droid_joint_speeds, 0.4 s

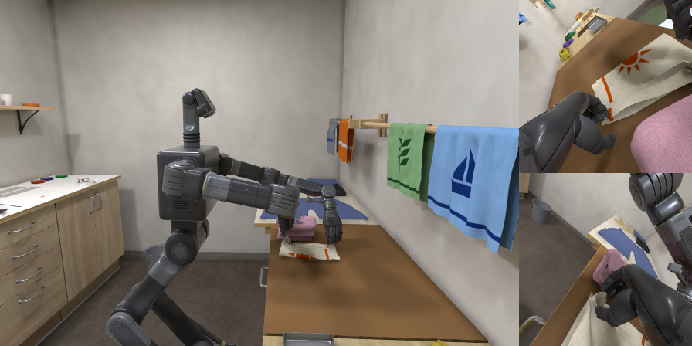R joints 82 8 -104 94 83 -29 -6, 350 174 883, 0 16 -99, -3 99 16, 28, tips 15 25 124, 21 69 125, 4 69 125, -13 69 122, -28 71 109. L joints 69 33 -78 50 113 -69 -83, 562 215 829, 0 0 -100, -3 100 0, 31, tips 15 -24 124, 21 -70 125, 4 -70 125, -12 -71 122, -28 -73 110. Torso joints 320. Base. Camera 324 -1166 1390, -6 98 -18, 100 5 -1

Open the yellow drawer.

[0.04, 0.24, 0.09, 0.38, -0.67, -0.11, 0.85, 0.68, 0.000, -0.003, 0.000, 0.000, 0.002, 0.000, 0.000, 0.002, 0.000, 0.000, 0.003, 0.000, 0.000, 0.000, 0.000, 0.02, 0.03, 0.03, -0.04, 0.02, -0.05, -0.02, 0.67, 0.000, 0.000, 0.000, 0.000, -0.002, 0.000, 0.000, 0.000, 0.000, 0.000, 0.000, 0.000, 0.000, 0.000, 0.000, 0.000, 0.000, 0.000, 0.000]
